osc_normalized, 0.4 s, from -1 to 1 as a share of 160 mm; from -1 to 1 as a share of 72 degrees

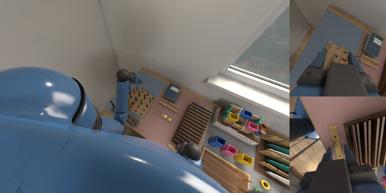R 206 -173 792, 0 0 -100, 97 -26 0, 40. L 511 301 966, 56 0 -83, 12 -99 9, 70. Base. Camera 91 29 1556, 47 22 -86, 43 -90 0

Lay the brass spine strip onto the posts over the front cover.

[-0.005, -0.004, -0.053, 0.000, 0.000, 0.000, 0.15, 0.000, 0.000, 0.000, 0.000, 0.000, 0.000, -0.49, 0.000, 0.000, 0.000]
